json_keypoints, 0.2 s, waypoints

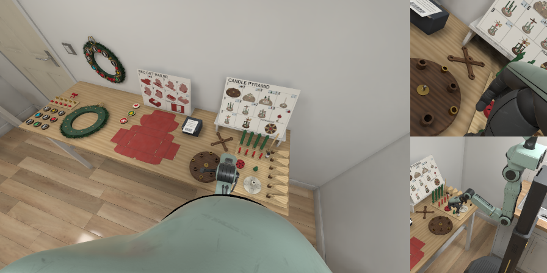R 485 43 135, 0 1 -100, 100 0 0, 25, tips 20 25 149, 20 87 150, 8 52 89, -13 48 80. Base. Camera 100 22 936, 57 18 -80, 30 -95 0
{"arm": {"points": [485.0, 42.3, 254.9, 462.0, 43.1, 135.0, 507.2, 42.9, 134.8], "thumb": [19.5, 25.2, 149.0], "index": [19.6, 86.6, 150.1], "middle": [8.3, 52.4, 89.3], "ring": [-13.1, 48.2, 80.1]}, "base": [0.0, 0.0, 0.000]}

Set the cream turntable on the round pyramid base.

{"arm": {"points": [487.5, -53.3, 229.2, 465.0, -53.3, 109.2, 509.9, -53.3, 109.2], "thumb": [20.0, 25.1, 148.4], "index": [19.0, 86.5, 150.1], "middle": [8.8, 52.5, 89.7], "ring": [-13.1, 48.0, 80.2]}, "base": [0.9, 0.0, 0.000]}
